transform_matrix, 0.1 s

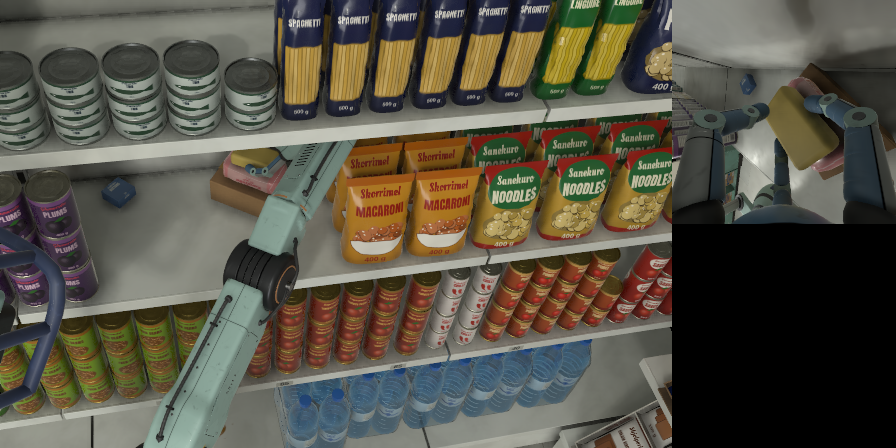R 590 -233 1136, 35 66 -67, -31 -59 -75, 50, tips 0 -27 144, 33 15 146, -33 15 146. Camera -486 -88 2234, 61 -19 -77, -21 -97 8
matrix: 0.884 -0.309 0.350 0.590 -0.467 -0.589 0.659 -0.233 0.002 -0.746 -0.665 1.136; gripper: 0.050; thumb: 0.000 -0.027 0.144; index: 0.033 0.015 0.146; middle: -0.033 0.015 0.146

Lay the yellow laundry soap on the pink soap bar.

matrix: 0.884 -0.308 0.352 0.590 -0.468 -0.589 0.659 -0.233 0.004 -0.747 -0.665 1.133; gripper: 0.035; index: 0.020 0.012 0.143; middle: -0.020 0.012 0.143
